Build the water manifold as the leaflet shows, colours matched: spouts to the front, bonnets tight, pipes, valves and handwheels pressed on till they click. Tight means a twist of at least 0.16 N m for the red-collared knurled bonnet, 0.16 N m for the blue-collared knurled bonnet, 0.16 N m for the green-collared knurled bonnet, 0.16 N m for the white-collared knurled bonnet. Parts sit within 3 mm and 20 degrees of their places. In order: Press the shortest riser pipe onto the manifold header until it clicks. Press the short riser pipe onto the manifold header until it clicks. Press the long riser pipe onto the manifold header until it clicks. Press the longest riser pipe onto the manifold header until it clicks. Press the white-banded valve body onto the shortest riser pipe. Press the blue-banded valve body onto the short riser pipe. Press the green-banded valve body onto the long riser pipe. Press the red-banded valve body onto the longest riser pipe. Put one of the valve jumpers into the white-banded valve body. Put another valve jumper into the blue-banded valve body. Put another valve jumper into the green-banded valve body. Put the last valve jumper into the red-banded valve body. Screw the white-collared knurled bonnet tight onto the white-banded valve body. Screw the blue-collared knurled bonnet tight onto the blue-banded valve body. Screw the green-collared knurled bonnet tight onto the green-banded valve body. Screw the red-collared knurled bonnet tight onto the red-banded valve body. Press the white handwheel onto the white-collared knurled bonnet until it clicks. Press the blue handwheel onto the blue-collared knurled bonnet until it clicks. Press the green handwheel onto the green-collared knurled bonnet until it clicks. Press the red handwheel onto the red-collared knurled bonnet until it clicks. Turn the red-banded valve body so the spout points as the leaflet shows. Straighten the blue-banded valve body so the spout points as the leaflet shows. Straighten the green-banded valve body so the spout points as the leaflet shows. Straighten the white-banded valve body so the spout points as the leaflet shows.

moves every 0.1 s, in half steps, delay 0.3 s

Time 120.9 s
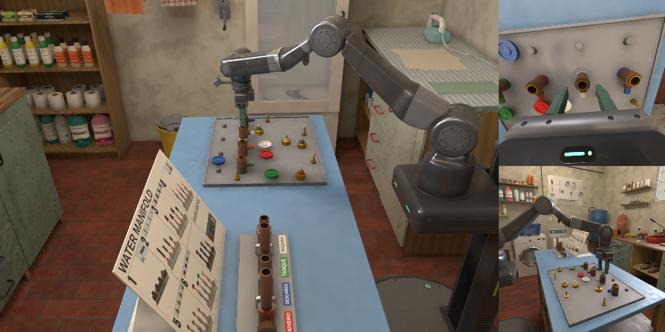C531 R491675616500600500502500600052e558583561

R503562499
R503550499
R503530499
R503512497
hold
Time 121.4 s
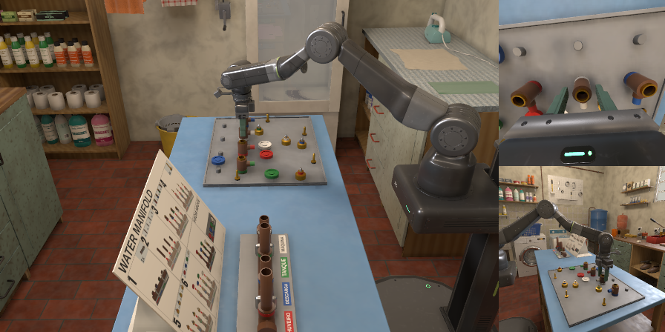C531 R491686617501600500502500600052e555588562

hold
R501496498499500502460
R501496498499500502460
R503498499500500500460
hold
R501498498500500500460
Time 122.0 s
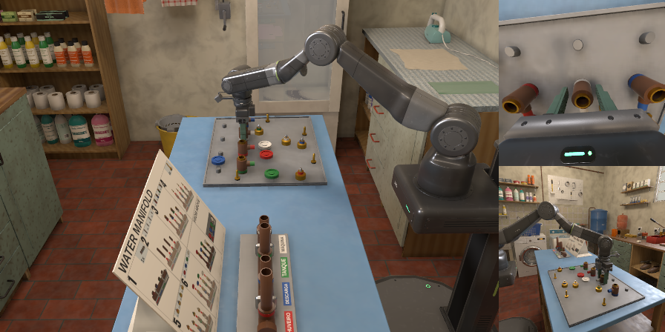C531 R491690616500600500502500600052e555589563

R501496498500500500490
R501496498500500500490
R503498499500500500490
hold
hold
hold
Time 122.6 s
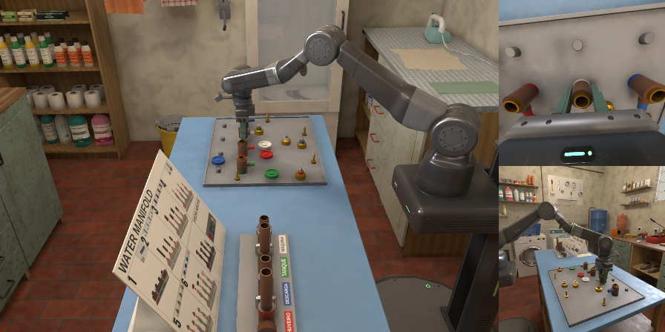C531 R491690617500600500502500600034e554590563

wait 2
R501474498
R502450496
R504436484
R505436467
R505442440
R510452413
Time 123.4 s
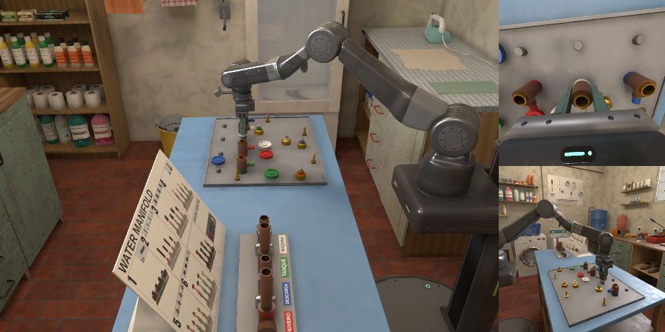C531 R491684616500600500502500600034e556587562

R511462401
R510470396
R511478394
R511482394
R511484394
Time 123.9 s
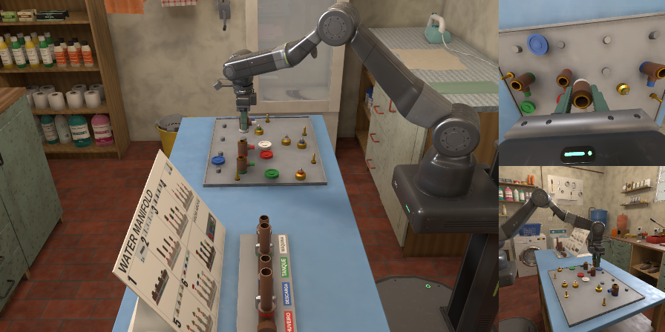C531 R493671596500600500502500600034e561572551

R511486394
R512484392
R512484392
R511484394
R511486394
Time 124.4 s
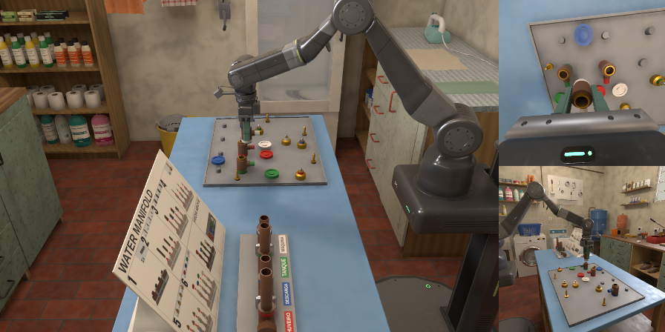C531 R495667568500600500502500600034e566560536

R511486394
R511486394
R510484396
R510484396
R513486395
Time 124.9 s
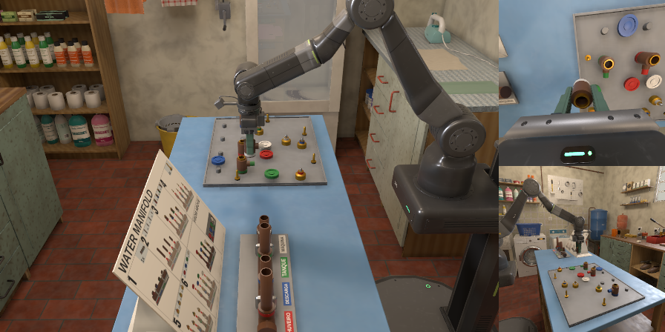C531 R498664539500600500502500600034e571553521

R511486394
R510484396
R510484396
R511486394
R513488395
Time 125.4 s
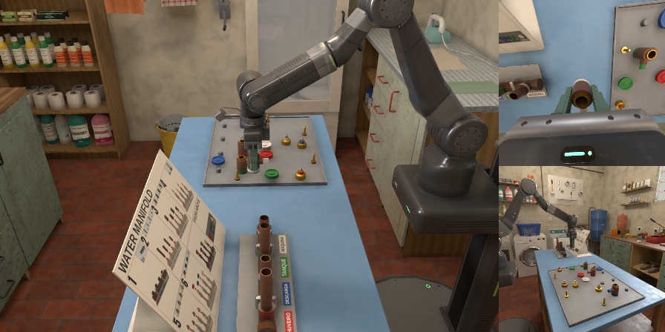C531 R500660511500600500502500600034e577550508

R512498397
R509508404
R507514431
R504514463
R503508486
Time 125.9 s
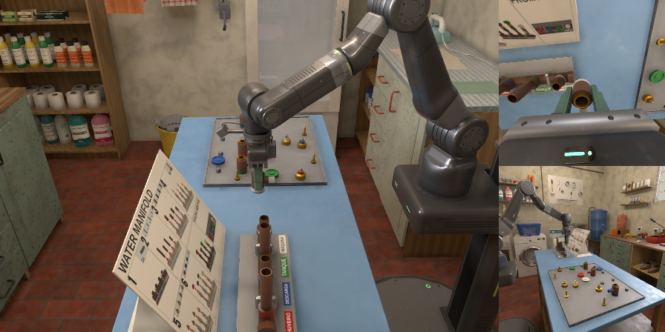C531 R503658483500600500502500600034e580549495

hold
hold
hold
hold
hold
R502500505
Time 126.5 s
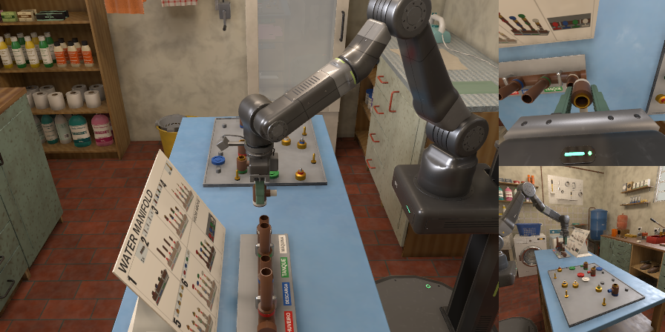C531 R503661475500600500502500600034e579551490

hold
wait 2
R507502488
R511506472
R514510465
R513510469
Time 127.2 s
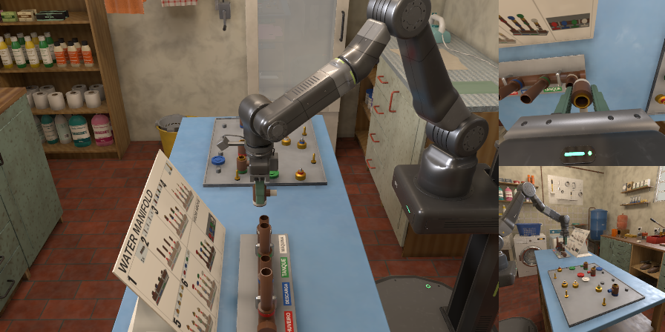C531 R503661475500600500502500600034e579551490

R509514482
R504520495
R502524501
R501522503
R502522501
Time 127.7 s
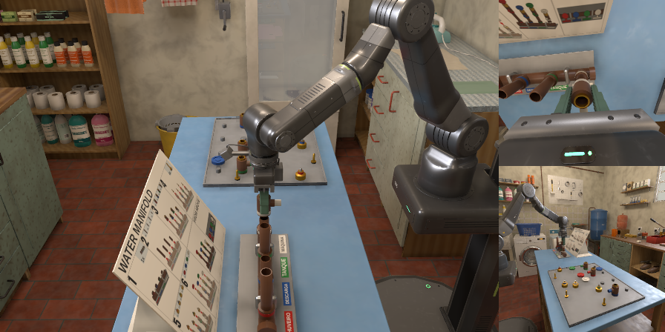C531 R506664468500600500502500600034e579552486

R502520501
R502512501
hold
hold
R501510503
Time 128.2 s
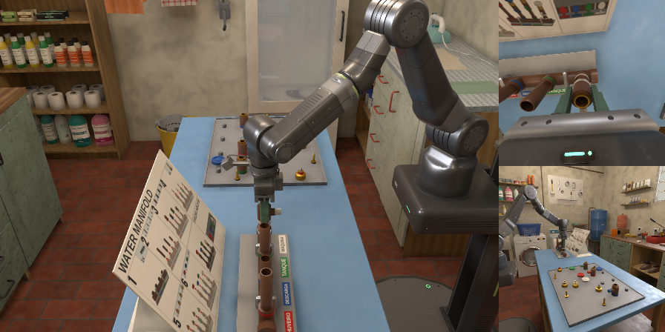C531 R506671468500600500502500600034e577555485

R501516503
R502522501
R502528501
hold
hold
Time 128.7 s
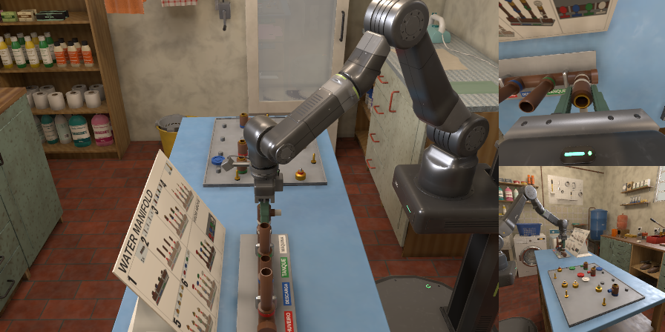C531 R506671468500600500502500600034e576555485

R502524501
R502522501
R502518501
R502516501
R502512501
R502510501
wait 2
R502510501500500500518
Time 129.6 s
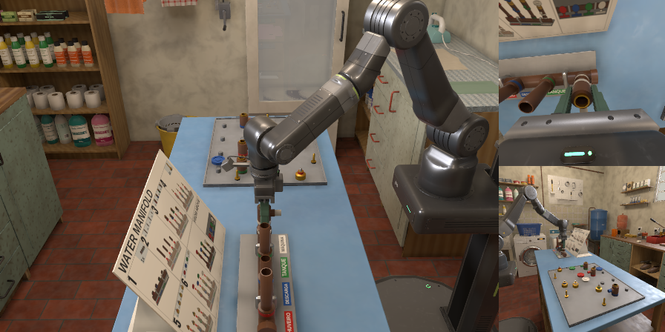C531 R506671468500600500502500600034e576555485

hold
hold
hold
hold
hold
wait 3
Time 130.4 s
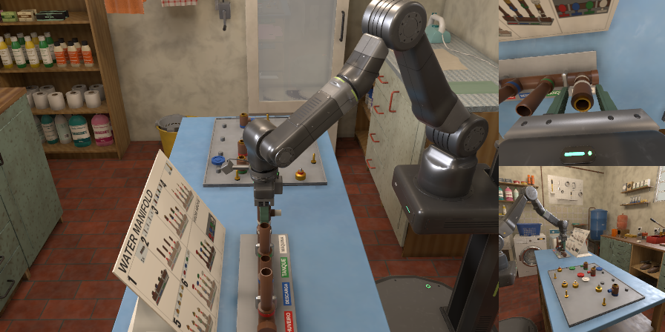C531 R506673468500600500502500600052e576556485

R503478503
R503458503
R502442501
R501434503
R500432515
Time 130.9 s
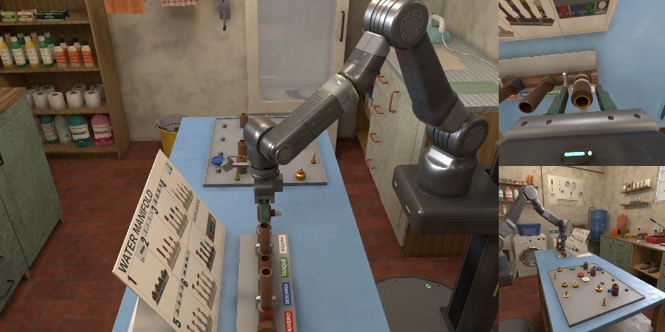C531 R506670468500600500502500600052e577555485

R499440534499500502500
R496460563
R495480591501500503500
R493496605501500503500
R494506608501500503500
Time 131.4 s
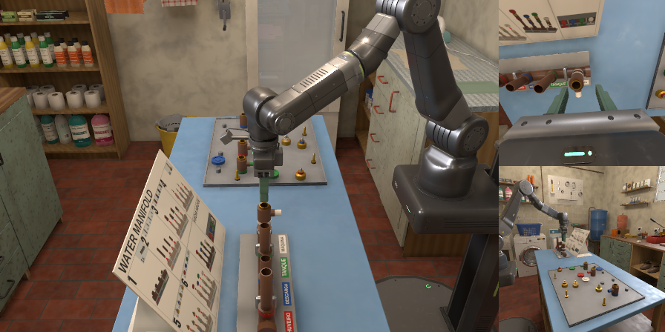C531 R505654473499600500502500600052e583549490

R493510607500500504500
R493512605
R493512605501500503500
R493512605501500503500
R493510607
